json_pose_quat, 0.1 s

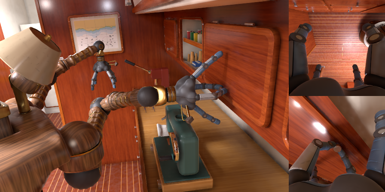R 557 -522 1323, 71 -71 -1, 71 71 0, 18, tips 0 -18 177, 136 0 165, -1 19 177, -137 0 165. L 780 468 1148, 0 0 -100, 0 -100 0, 195, tips 0 110 179, 110 0 179, 0 -110 179, -110 0 179. Camera -249 -853 1618, 70 63 -34, 65 -76 -8
{"right": {"position": [0.557, -0.522, 1.323], "rotation": [0.652, 0.272, 0.655, -0.269], "gripper": 0.018, "thumb": [0.000, -0.018, 0.177], "index": [0.136, 0.000, 0.165], "middle": [-0.001, 0.019, 0.177], "ring": [-0.137, 0.000, 0.165]}, "left": {"position": [0.780, 0.468, 1.148], "rotation": [0.001, 1.000, 0.000, -0.001], "gripper": 0.195, "thumb": [0.000, 0.110, 0.179], "index": [0.110, 0.000, 0.179], "middle": [0.000, -0.110, 0.179], "ring": [-0.110, 0.000, 0.179]}}

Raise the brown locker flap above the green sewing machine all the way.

{"right": {"position": [0.556, -0.521, 1.321], "rotation": [0.651, 0.273, 0.655, -0.269], "gripper": 0.003, "thumb": [0.000, 0.007, 0.160], "index": [0.128, 0.000, 0.170], "middle": [0.001, -0.017, 0.151], "ring": [-0.129, 0.000, 0.170]}, "left": {"position": [0.780, 0.468, 1.147]}}
